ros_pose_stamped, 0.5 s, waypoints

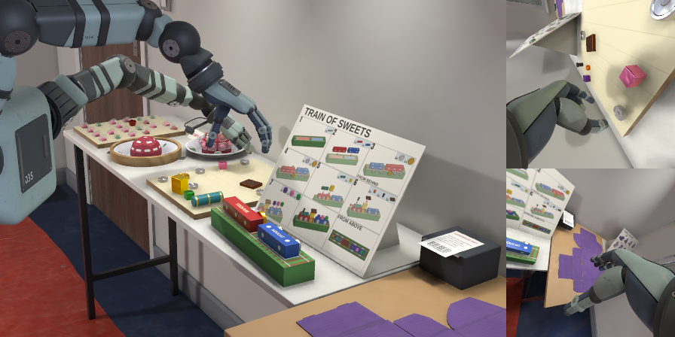R 550 -88 328, 0 0 -100, 100 0 0, 81, tips 13 -10 103, 18 89 104, 3 90 105, -11 90 102. L 446 701 68, 45 41 -79, -67 74 0, 24, tips 13 -14 105, 13 -65 105, 5 -36 62, -8 -34 55. Base. Camera 729 -1238 685, -12 94 -33, 99 13 1
right_pose: {position: {x: 0.5502, y: -0.0878, z: 0.3282}, orientation: {x: 0.707, y: 0.707, z: -0.001, w: 0.000}}
right_gripper: {position: 0.0806}
right_thumb: {thumb_x: 0.0125, thumb_y: -0.0103, thumb_z: 0.1033}
right_index: {index_x: 0.0178, index_y: 0.0890, index_z: 0.1043}
right_middle: {middle_x: 0.0033, middle_y: 0.0896, middle_z: 0.1053}
right_ring: {ring_x: -0.0106, ring_y: 0.0899, ring_z: 0.1022}
left_pose: {position: {x: 0.4460, y: 0.7011, z: 0.0684}, orientation: {x: -0.339, y: 0.883, z: 0.118, w: 0.301}}
left_gripper: {position: 0.0241}
left_thumb: {thumb_x: 0.0126, thumb_y: -0.0138, thumb_z: 0.1047}
left_index: {index_x: 0.0129, index_y: -0.0646, index_z: 0.1051}
left_middle: {middle_x: 0.0051, middle_y: -0.0363, middle_z: 0.0624}
left_ring: {ring_x: -0.0082, ring_y: -0.0340, ring_z: 0.0551}
base: {forward: 0.0000, left: 0.0000, turn_left: 0.000}

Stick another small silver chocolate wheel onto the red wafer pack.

right_pose: {position: {x: 0.5501, y: -0.0882, z: 0.3284}, orientation: {x: 0.707, y: 0.707, z: -0.002, w: 0.000}}
left_pose: {position: {x: 0.4448, y: 0.7151, z: 0.0566}, orientation: {x: -0.340, y: 0.881, z: 0.119, w: 0.307}}
left_gripper: {position: 0.0244}
left_thumb: {thumb_x: 0.0128, thumb_y: -0.0139, thumb_z: 0.1047}
left_index: {index_x: 0.0129, index_y: -0.0647, index_z: 0.1051}
left_middle: {middle_x: 0.0051, middle_y: -0.0366, middle_z: 0.0619}
left_ring: {ring_x: -0.0082, ring_y: -0.0339, ring_z: 0.0550}
base: {forward: -0.0002, left: 0.0000, turn_left: 0.000}
